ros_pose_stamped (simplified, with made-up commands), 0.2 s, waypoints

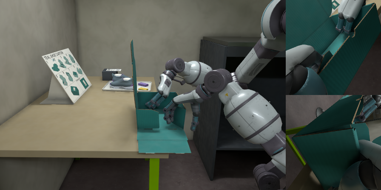R 689 -206 808, 66 -1 -75, -5 100 -6, 3, tips 21 46 153, 30 69 152, 6 69 153. L 544 26 813, 10 -5 -99, -88 47 -11, 84, tips 21 -6 154, 30 -110 154, 6 -110 155. Base. Camera 636 969 1217, 7 -95 -29, -100 -8 1
right_pose: {position: {x: 0.6890, y: -0.2058, z: 0.8082}, orientation: {x: -0.035, y: 0.935, z: -0.016, w: 0.354}}
right_gripper: {position: 0.0030}
right_thumb: {thumb_x: 0.0212, thumb_y: 0.0456, thumb_z: 0.1527}
right_index: {index_x: 0.0301, index_y: 0.0690, index_z: 0.1517}
right_middle: {middle_x: 0.0060, middle_y: 0.0688, middle_z: 0.1526}
left_pose: {position: {x: 0.5441, y: 0.0258, z: 0.8127}, orientation: {x: -0.514, y: 0.856, z: -0.046, w: 0.028}}
left_gripper: {position: 0.0838}
left_thumb: {thumb_x: 0.0209, thumb_y: -0.0061, thumb_z: 0.1536}
left_index: {index_x: 0.0298, index_y: -0.1100, index_z: 0.1544}
left_middle: {middle_x: 0.0059, middle_y: -0.1105, middle_z: 0.1546}
base: {forward: 0.0000, left: 0.0000, turn_left: 0.000}

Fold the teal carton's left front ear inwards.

right_pose: {position: {x: 0.6911, y: -0.2050, z: 0.7993}, orientation: {x: -0.037, y: 0.934, z: -0.012, w: 0.356}}
right_gripper: {position: 0.0000}
right_thumb: {thumb_x: 0.0261, thumb_y: 0.0805, thumb_z: 0.1369}
right_index: {index_x: 0.0295, index_y: 0.0552, index_z: 0.1459}
right_middle: {middle_x: 0.0068, middle_y: 0.0590, middle_z: 0.1488}
left_pose: {position: {x: 0.5328, y: 0.0138, z: 0.8114}, orientation: {x: -0.521, y: 0.852, z: -0.038, w: 0.024}}
left_gripper: {position: 0.0842}
left_index: {index_x: 0.0298, index_y: -0.1108, index_z: 0.1539}
left_middle: {middle_x: 0.0059, middle_y: -0.1107, middle_z: 0.1547}
base: {forward: -0.0001, left: 0.0000, turn_left: 0.000}
